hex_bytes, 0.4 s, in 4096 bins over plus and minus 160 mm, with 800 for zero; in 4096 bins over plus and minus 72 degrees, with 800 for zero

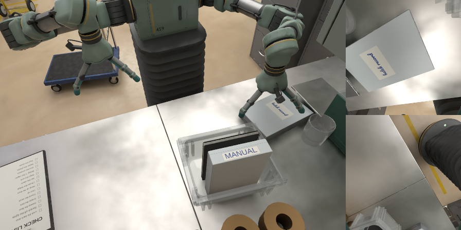R -256 497 593, 0 100 0, 71 0 71, 142, tips 0 -108 127, 95 55 129, -96 55 129. L 282 610 546, 8 100 0, -87 7 -48, 142, tips 0 108 127, 95 -55 129, -95 -55 129. Camera 717, -5 76 64, 100 7 0

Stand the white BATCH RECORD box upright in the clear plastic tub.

7FF7FF8018008008000008008008008008008008008008008178049198017EC808000800800800800800800800800800
